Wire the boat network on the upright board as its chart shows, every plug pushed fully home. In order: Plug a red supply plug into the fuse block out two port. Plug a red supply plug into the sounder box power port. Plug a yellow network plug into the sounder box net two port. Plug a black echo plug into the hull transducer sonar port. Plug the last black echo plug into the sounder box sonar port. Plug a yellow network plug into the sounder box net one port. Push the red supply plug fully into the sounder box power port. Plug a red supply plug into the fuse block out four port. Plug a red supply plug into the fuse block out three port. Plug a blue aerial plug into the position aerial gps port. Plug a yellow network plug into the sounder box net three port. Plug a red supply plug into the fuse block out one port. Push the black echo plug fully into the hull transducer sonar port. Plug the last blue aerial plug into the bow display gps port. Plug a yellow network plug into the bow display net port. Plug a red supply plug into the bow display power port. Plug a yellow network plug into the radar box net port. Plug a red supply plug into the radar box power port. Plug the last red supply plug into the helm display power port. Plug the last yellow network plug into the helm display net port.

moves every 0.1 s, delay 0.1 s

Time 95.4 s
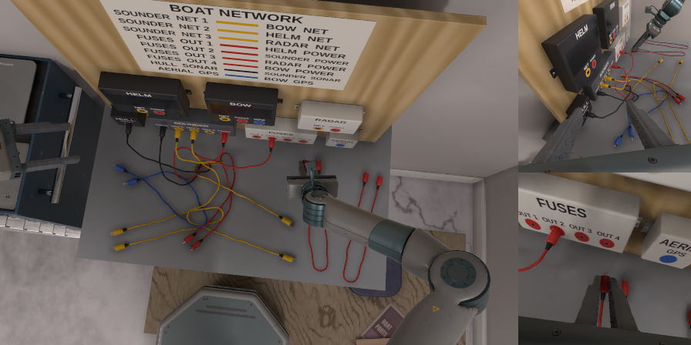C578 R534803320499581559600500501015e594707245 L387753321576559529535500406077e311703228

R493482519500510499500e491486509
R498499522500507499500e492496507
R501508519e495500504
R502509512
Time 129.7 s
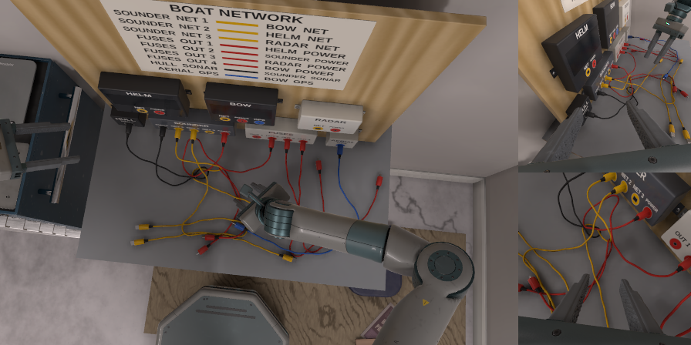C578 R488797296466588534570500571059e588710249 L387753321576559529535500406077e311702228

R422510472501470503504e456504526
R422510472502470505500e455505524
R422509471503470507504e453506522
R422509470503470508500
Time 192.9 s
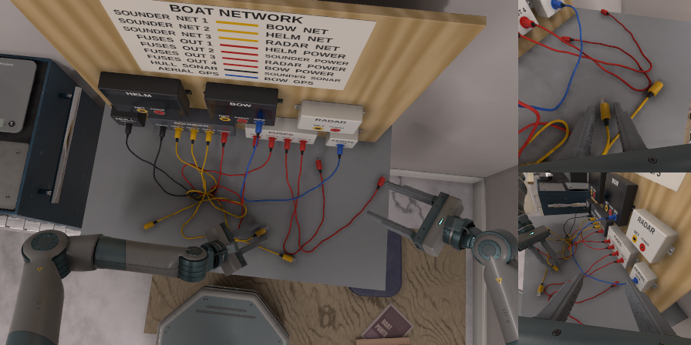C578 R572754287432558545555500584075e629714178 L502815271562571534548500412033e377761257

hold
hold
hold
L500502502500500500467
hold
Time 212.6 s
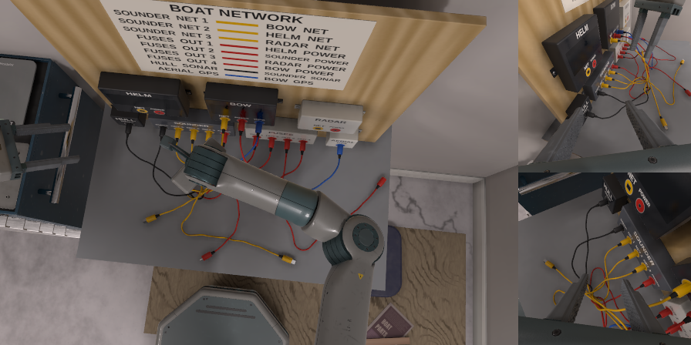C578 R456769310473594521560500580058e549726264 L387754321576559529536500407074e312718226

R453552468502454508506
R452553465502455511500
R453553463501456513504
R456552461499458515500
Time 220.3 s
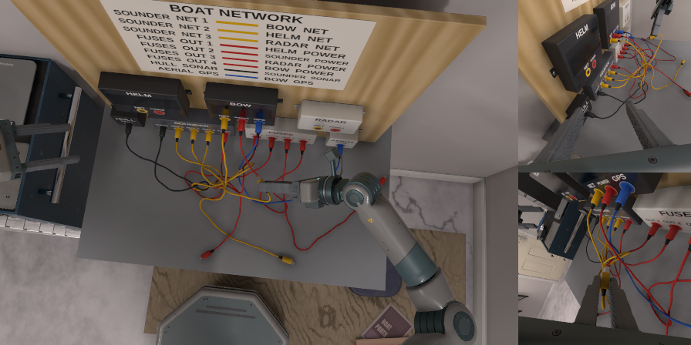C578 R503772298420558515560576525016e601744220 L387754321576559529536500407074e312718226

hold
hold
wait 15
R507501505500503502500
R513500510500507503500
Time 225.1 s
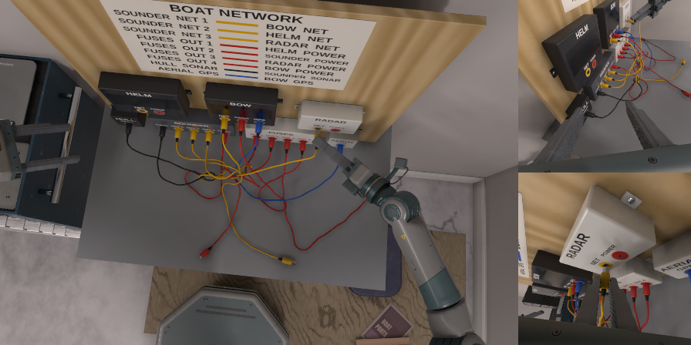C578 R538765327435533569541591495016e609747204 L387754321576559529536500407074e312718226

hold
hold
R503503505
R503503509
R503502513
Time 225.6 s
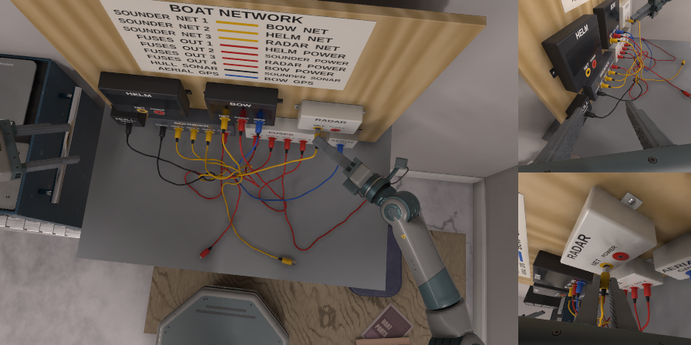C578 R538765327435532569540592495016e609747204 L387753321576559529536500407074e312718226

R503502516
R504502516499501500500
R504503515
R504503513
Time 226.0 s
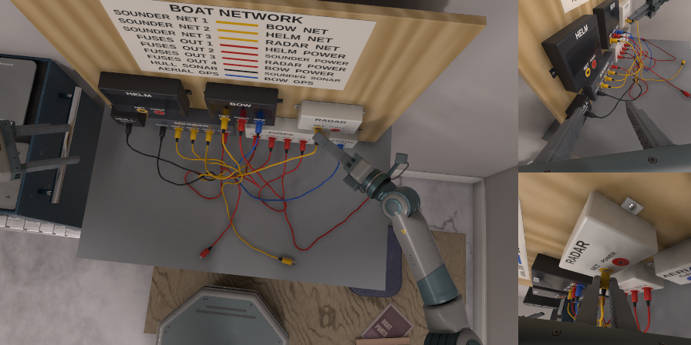C578 R538765329435532569540592495016e607748207 L387753321576559529536500407074e312718226

hold
hold
hold
hold
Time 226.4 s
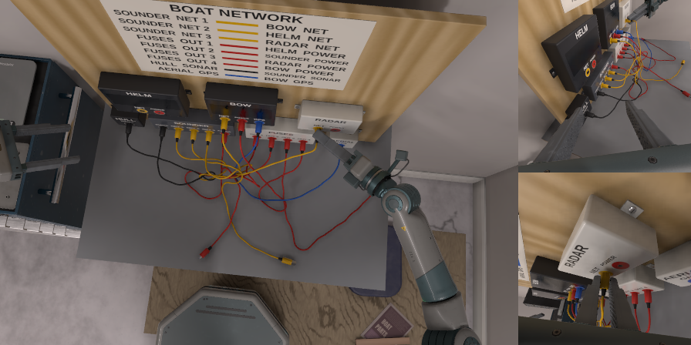C578 R538765331435532568540592495016e606748208 L387753321576559529536500407074e312718226

R503503504
R503503500500500499500
hold
hold
hold
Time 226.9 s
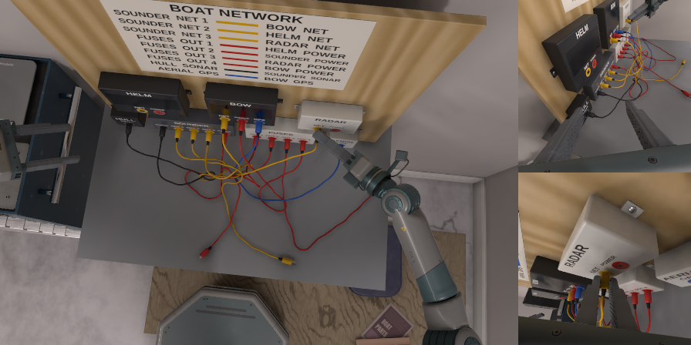C578 R538765331435532569540591495016e607748208 L387754321576559529536500407074e312718226

hold
R502503500500500500513
hold
hold
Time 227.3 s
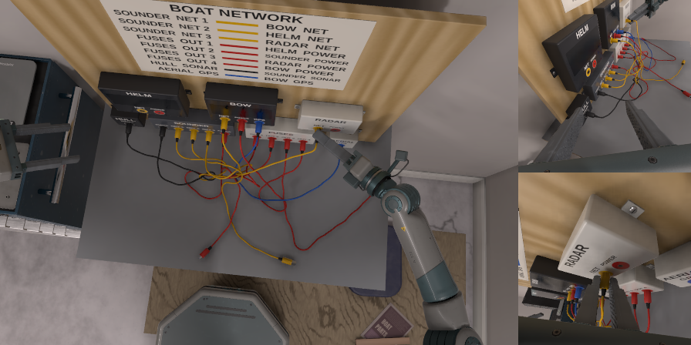C578 R538765331435533569541591495029e607748208 L387754321576559529536500407074e312718226

hold
R505501500
R509499496
R517497487499501499503
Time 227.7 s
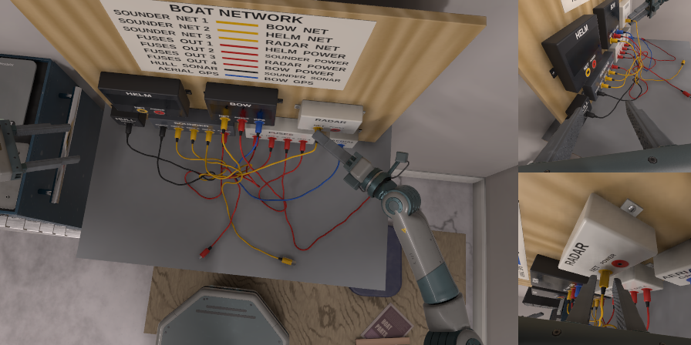C578 R539765330435532569540591495029e608747206 L387754321576559529536500407074e312718226

R526497476499501496500
R533504470497503490506 L500501502
R537518467495505481500
R538531471492508475510
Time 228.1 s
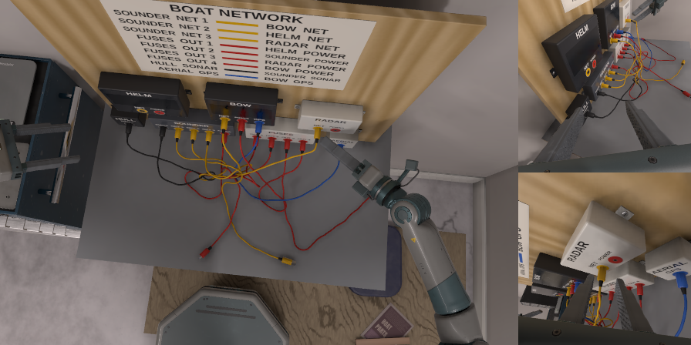C578 R545764323437536569544590494038e613743200 L387753321576559529536500407074e312718226

R540539477490511470500
R544543484488513468509
R550547488487516466500
R557549490485518464509
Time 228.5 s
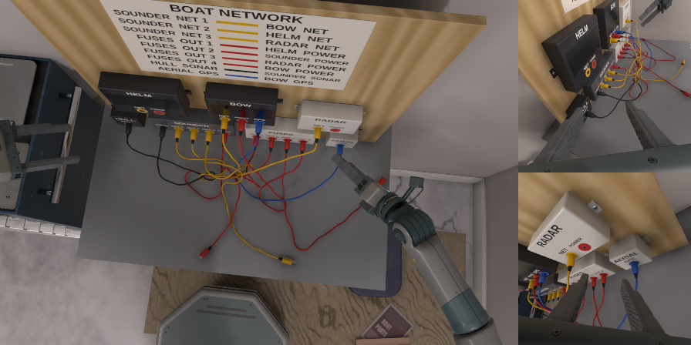C578 R556775314458559570567571480057e619733195 L387753321576559529536500407074e312718226

R562551489484520463500
R564551489484521463508
R562549490484521465500
R556543491485519468500e487512519
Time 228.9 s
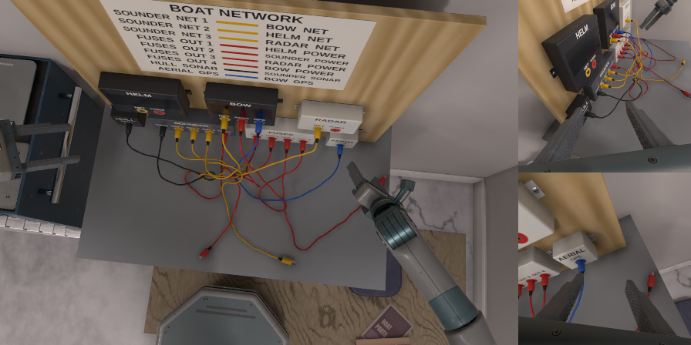C578 R575790310499578562582536456074e617736199 L387753321576559529536500407074e312718226

R543533494488515475500
R530523497491510483500
R516514499
R508508500497502496503
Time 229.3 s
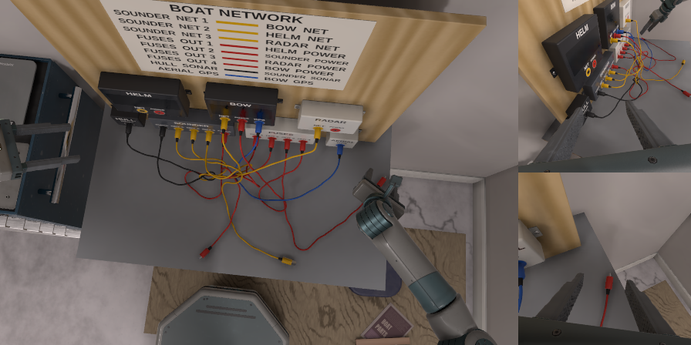C578 R590801307533581549579505439074e611741207 L387754321576559529536500407074e312718226

R503504500499501498500
hold
hold
hold
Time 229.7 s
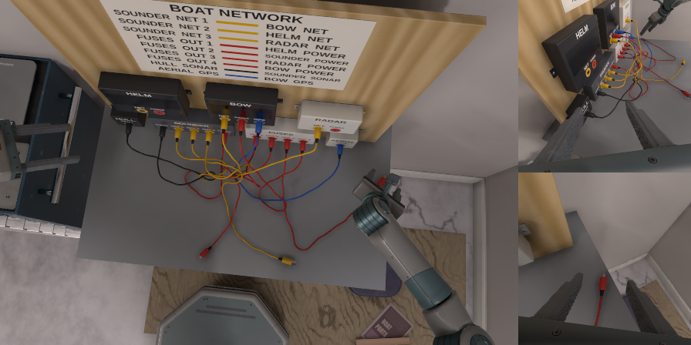C578 R591803307537581546578500437077e610742208 L387753321576559529536500407074e312718226

R501503502
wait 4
R500502501
hold
hold
hold
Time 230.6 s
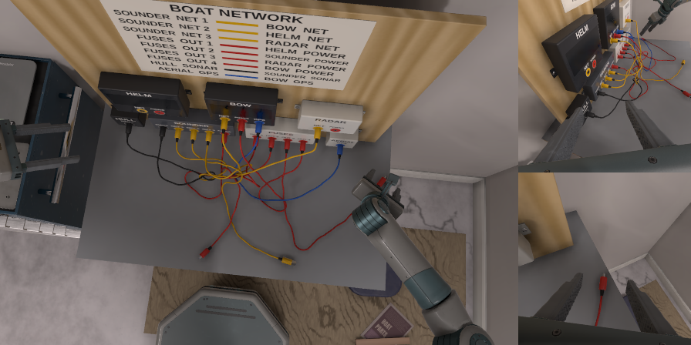C578 R591803307537581546578500437077e610742208 L387753321576559529536500407074e312718226

R502507503500500500460
R503512505500500500460
R505521507500500500466
R506527509
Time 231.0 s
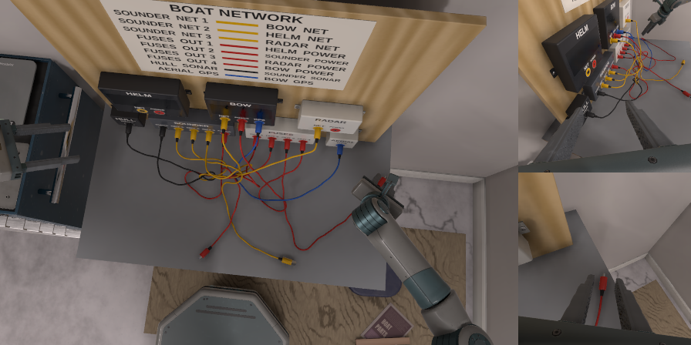C578 R592805307537581546578500437032e610743208 L387753321576559529536500407074e312718226

R506531508
R505530506
R503524503
R502517502
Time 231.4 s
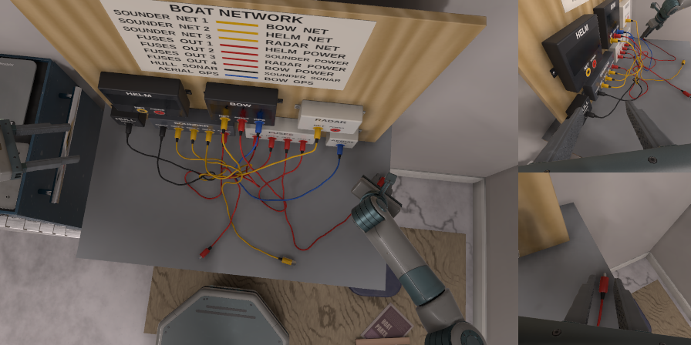C578 R593813309537581546578500437032e607746209 L387754321576559529536500407074e312718226

hold
hold
hold
hold
R501503502499500500468
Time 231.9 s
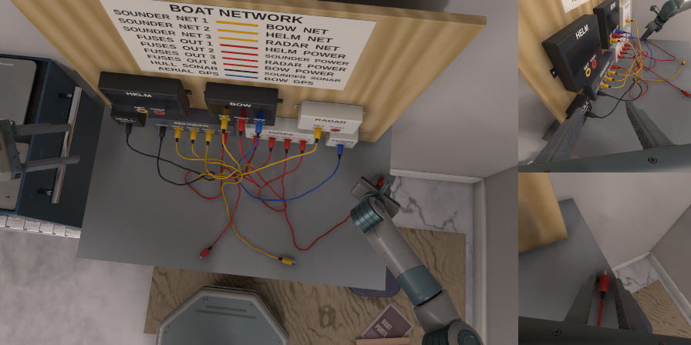C578 R593816309537580546578500437032e606747209 L387753321576559529536500407074e312718226

hold
hold
hold
R501498501
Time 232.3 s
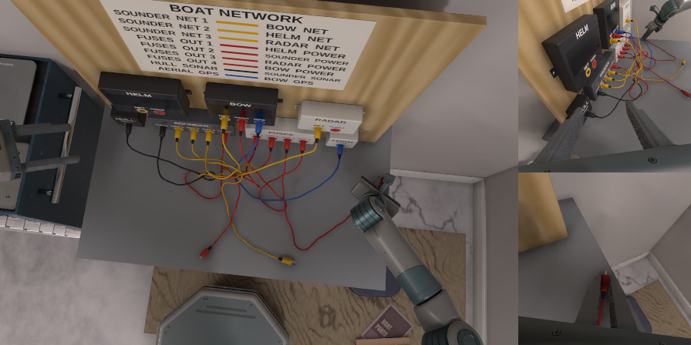C578 R593816309537581546578500437015e606747209 L387754321576559529536500407074e312718226

R500492501
R496480502500498501500
R488467503499496501500
R477456505498492502500
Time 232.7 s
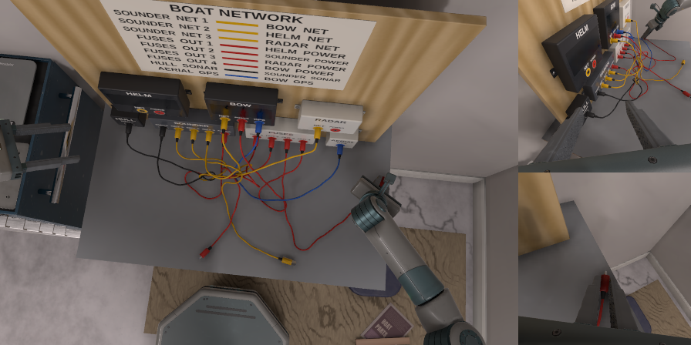C578 R593812309537581546578500438015e607746209 L387753321576559529536500407074e312718226

R464450506496487503500e514472502
R456446507496484503500e512471506
R450445508496481502500e510471509
R448445509497480501500
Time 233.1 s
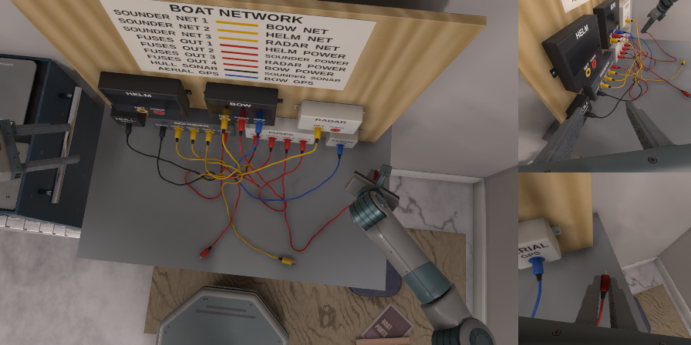C578 R581795311528583548586500449015e609740212 L387753321576559529536500407074e312718226

R447444510499480501500
R448444511501480500500
R448444513503480500500
R451448516504481499500
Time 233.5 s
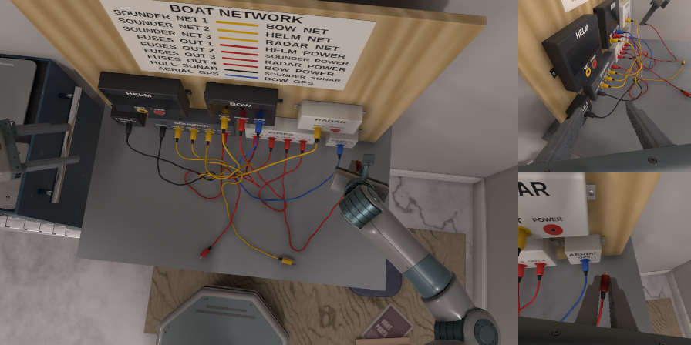C578 R564777313517583552595500469015e608734218 L387754321576559529536500407074e312718226

R457457521504483499500
R468472524504487499500
R480491526503491500500
R491504523
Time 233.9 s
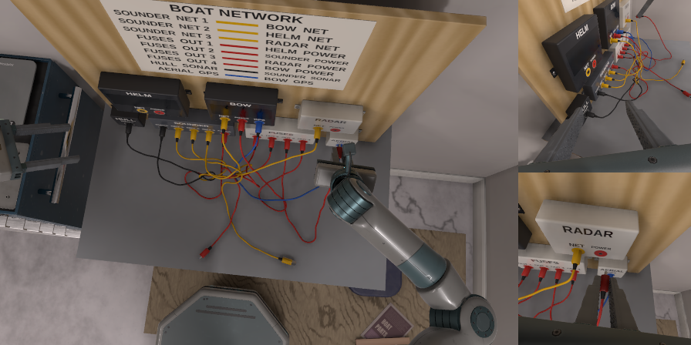C578 R551763319508581558599500487015e605730226 L387754321576559529536500407074e312718226

R497510517
R500509511
hold
hold
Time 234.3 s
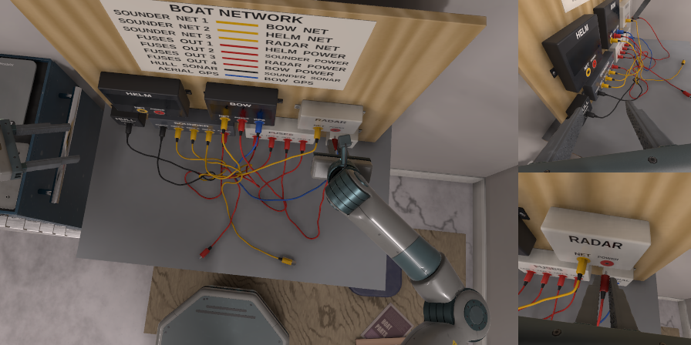C578 R549765324506580559599500489015e602731229 L387754321576559529536500407074e312718226

hold
R501501505
R502501509
R502501513500499500500
R503501515
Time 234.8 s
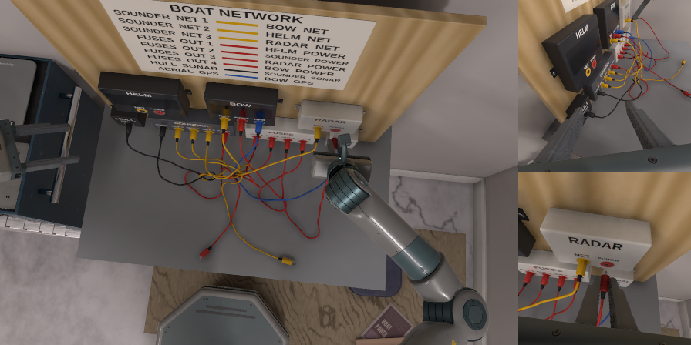C578 R549765325506580559599500489015e602731229 L387753321576559529536500407074e312718226

R503502517
R503502516
R502502515
R502502514
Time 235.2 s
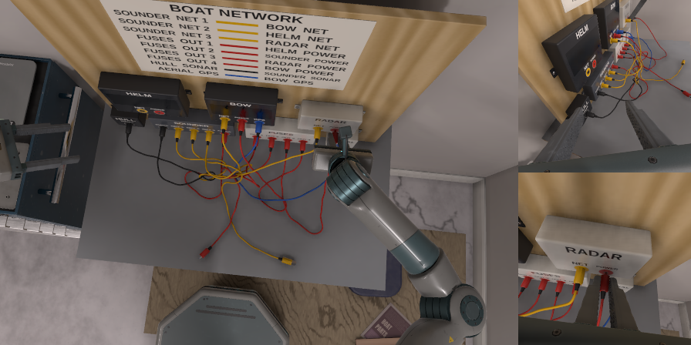C578 R550765329506581559600500490015e600730231 L387753321576559529536500407074e312718226

hold
hold
R502502508
hold
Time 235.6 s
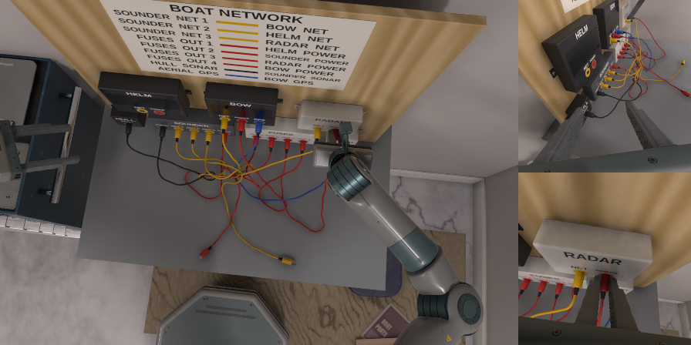C578 R550765330506581558600500490015e599730232 L387753321576559529536500407074e312718226

hold
R501502504
R501502501501500500500
R501502500
hold
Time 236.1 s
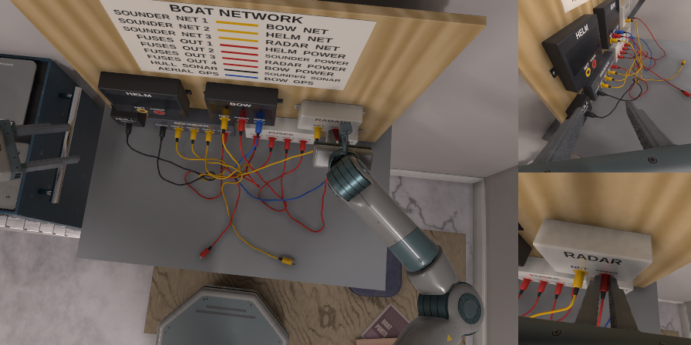C578 R550765330506581559600500490015e599730232 L387754321576559529536500407074e312718226

hold
hold
hold
R500502501500500501514
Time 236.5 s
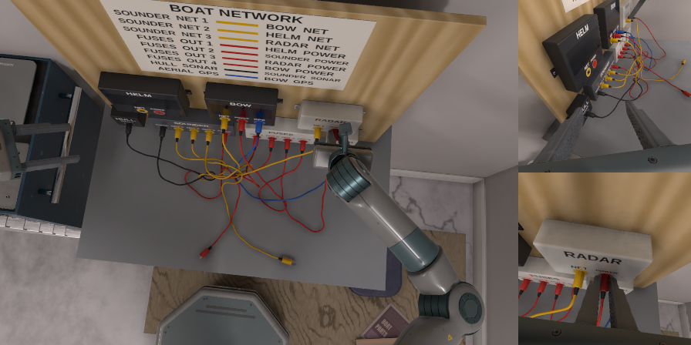C578 R550765330506580559600500490015e600730232 L387754321576559529536500407074e312718226

hold
hold
R501502501499500500500
R501501501
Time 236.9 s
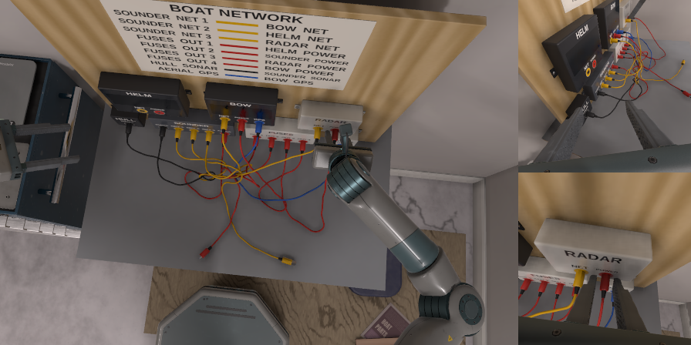C578 R550765330506580559600500490029e600731231 L387753321576559529536500407074e312718226

R501496498e511491492
R500490493e513487491
R495481483499497500500
R487477475497493500505
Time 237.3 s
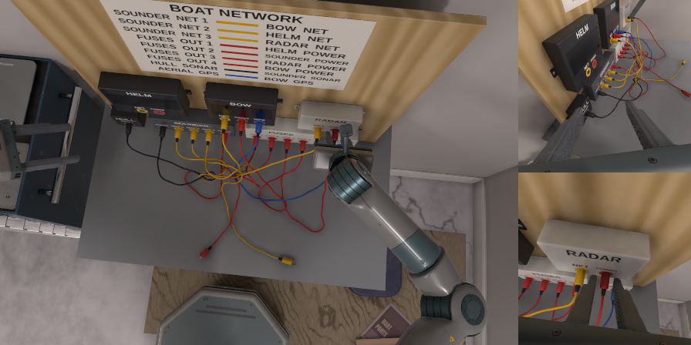C578 R549763328506581559600500490029e600729231 L387754321576559529536500407074e312718226

R473483469493484500500
R459496466489476500506
R447508465487467499500
R441517465486462498504
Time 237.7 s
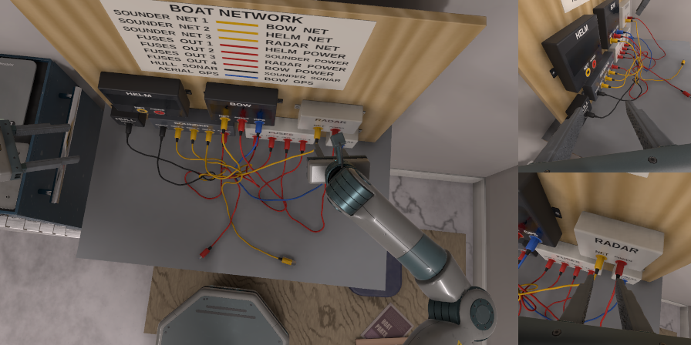C578 R540757318496585553600499508039e603725231 L387753321576559529536500407074e312718226

R440524465487458496500
R441528464488457496505
R444532464490456495500
R446533465492456496505
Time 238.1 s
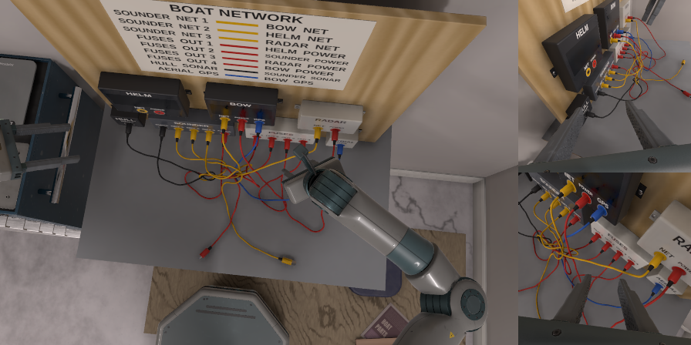C578 R521765306480591535586499551048e599726234 L387754321576559529536500407074e312718226

R448535466495455496500
R449535467497455498505
R449535467498455499500
R449534467499455501504
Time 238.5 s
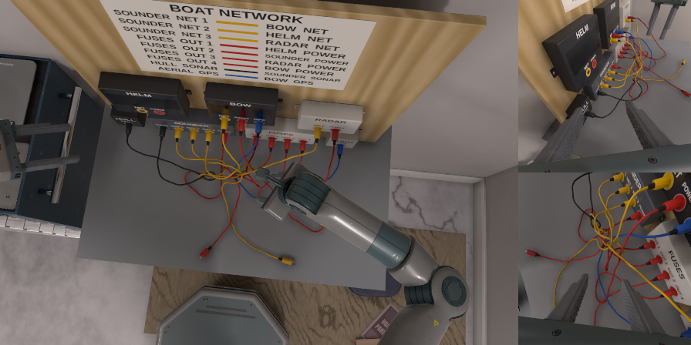C578 R504775295472594518551499586058e593730239 L387754321576559529536500407074e312718226

R449534466500455503500
R449534466500456505505
R450535464500456508500
R450534462499456510504
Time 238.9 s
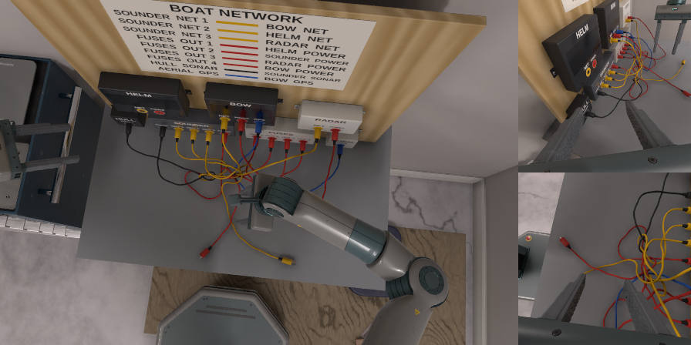C578 R487786284464593501504500600067e585736243 L387754321576559529536500407074e312718226

R452534460497457512500
R454533458496457512504
R459531457494459513500
R464528459493463512500
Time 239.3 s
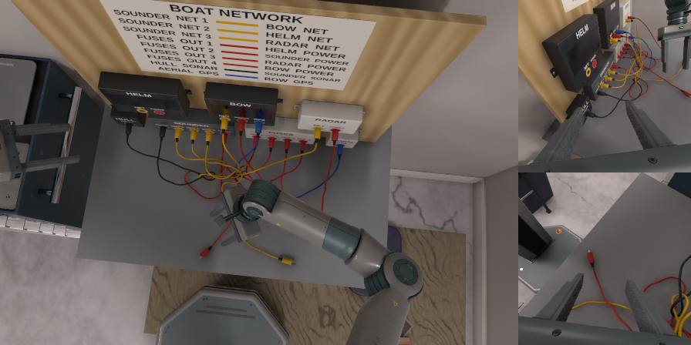C578 R472796270458588479457501590075e575744245 L387754321576559529536500407074e312718226

R474522467493471510500
R482516477495480507500
R491509488497489504500
hold
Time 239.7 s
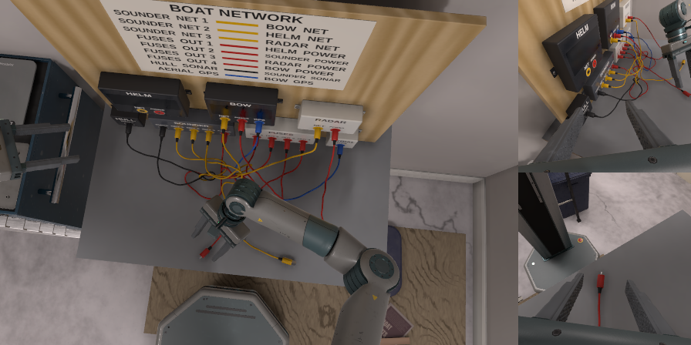C578 R463802260458582460431500573075e565750247 L387754321576559529536500407074e312718226

R500503499499498501500
hold
hold
hold
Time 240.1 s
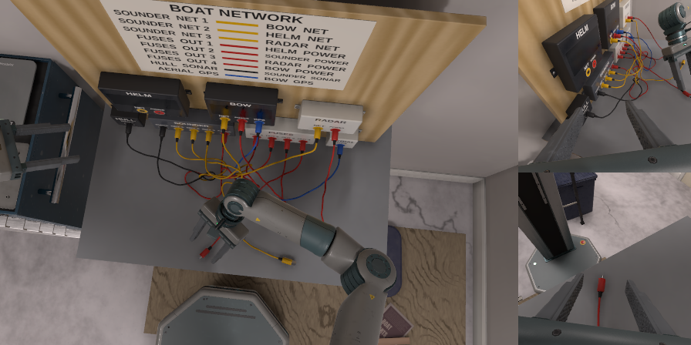C578 R463803258458581458429500570075e564751247 L387753321576559529536500407074e312718226

R500507501500500500460
R500512499500500500460
R499521497500500500478
R499528496500501500500
